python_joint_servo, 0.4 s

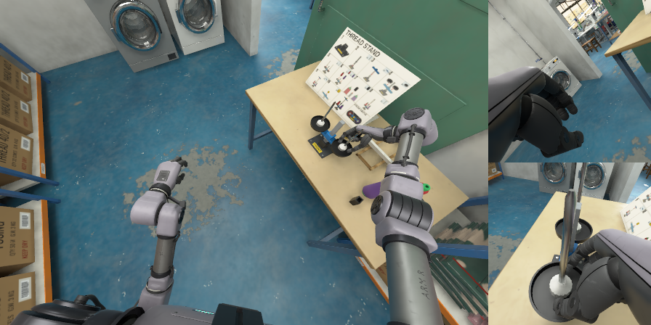R joints 57 23 38 53 -89 -35, 634 -373 118, -28 36 -89, 87 49 -7, 23, tips 15 20 124, 23 73 126, 5 44 74, -11 40 66, -27 38 59. L joints -22 2 137 -5 -53 5, 409 291 120, 43 6 -90, -90 -4 -43, 25, tips 15 -27 124, 22 -67 125, 5 -67 125, -11 -40 66, -27 -38 59. Torso joints 369. Base. Head 9 67. Camera 218 9 739, 39 6 -92, 16 -99 0
right.servo_j([0.991, 0.403, 0.668, 0.927, -1.561, -0.615])
right.gripper.move(0.023)
right.move_thumb(0.015, 0.020, 0.124)
right.move_index(0.023, 0.073, 0.126)
right.move_middle(0.005, 0.044, 0.074)
right.move_ring(-0.011, 0.040, 0.066)
right.move_little(-0.027, 0.038, 0.059)
left.servo_j([-0.383, 0.037, 2.392, -0.084, -0.926, 0.087])
left.gripper.move(0.025)
left.move_thumb(0.015, -0.027, 0.124)
left.move_index(0.022, -0.067, 0.125)
left.move_middle(0.005, -0.067, 0.125)
left.move_ring(-0.011, -0.040, 0.066)
left.move_little(-0.027, -0.038, 0.059)
torso.move(0.369)
base.move(0.000, 0.000, 0.000)
head.move(0.160, 1.163)

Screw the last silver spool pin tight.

right.servo_j([0.956, 0.402, 0.712, 0.936, -1.554, -0.596])
right.gripper.move(0.015)
right.move_thumb(0.015, 0.025, 0.124)
right.move_index(0.022, 0.067, 0.126)
left.gripper.move(0.024)
left.move_ring(-0.012, -0.041, 0.066)
